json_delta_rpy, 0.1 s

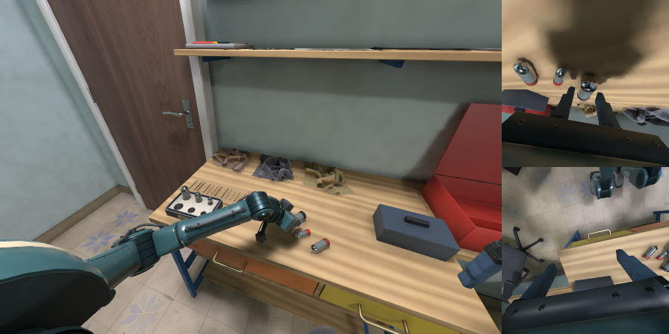R 362 -316 997, 0 0 -100, 0 100 0, 110. L 543 35 818, 57 -42 -71, 60 80 1, 39. Base. Head 20 34. Camera 112 30 1311, 77 28 -56, 34 -94 0

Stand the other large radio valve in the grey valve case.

{"left": {"position": {"x": 2.8, "y": -1.9, "z": -3.9}}}
